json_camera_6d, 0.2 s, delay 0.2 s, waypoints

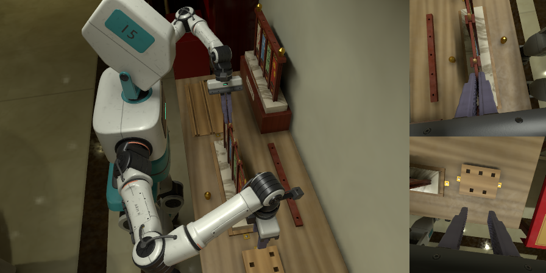R 157 286 974, 5 65 76, 15 75 -65, 40. L 93 -67 1364, 12 91 40, -99 15 -5, 5. Base. Camera 2029, -6 -65 -76
{"right": {"position": [0.157, 0.286, 0.974], "rotation": [0.988, -0.146, 0.054, 0.146, 0.749, -0.647], "gripper": 0.040}, "left": {"position": [0.093, -0.067, 1.364], "rotation": [0.108, 0.387, -0.916, -0.987, 0.151, -0.052], "gripper": 0.005}, "base": [0.000, 0.000, 0.000]}

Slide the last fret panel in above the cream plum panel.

{"right": {"position": [0.157, 0.286, 0.975], "rotation": [0.987, -0.148, 0.055, 0.148, 0.745, -0.650], "gripper": 0.040}, "left": {"position": [0.093, -0.064, 1.367], "rotation": [0.103, 0.385, -0.917, -0.988, 0.147, -0.049], "gripper": 0.022}, "base": [0.000, 0.000, 0.000]}
